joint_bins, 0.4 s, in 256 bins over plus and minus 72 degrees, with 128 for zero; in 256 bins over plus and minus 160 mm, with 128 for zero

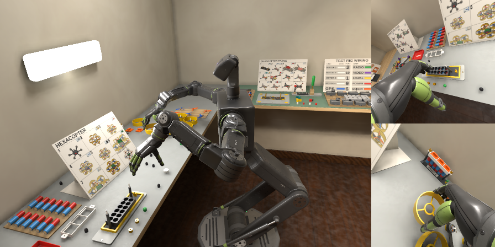R joints 90 56 -85 113 58 -77 66, 515 -231 903, 0 1 -100, 99 -11 0, 95, tips 15 -9 124, 22 102 125, 3 99 125, -12 94 121, -27 91 108. L joints 103 86 -76 122 -105 91 -126, 402 399 1008, 0 -1 -100, -94 -35 1, 96, tips 15 12 123, 21 -106 124, 4 -106 125, -13 -107 122, -28 -104 102. Torso joints 319. Base. Camera 136 1319 1590, 10 -91 -39, -99 -7 -8

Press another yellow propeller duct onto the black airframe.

136 148 130 125 147 137 94 211 128 128 128 128 128 128 128 128 128 128 128 128 128 128 128 128 128 128 128 128 128 128 255 128 128 128 128 128 128 128 128 128 128 128 128 128 128 128 127 128 128 128
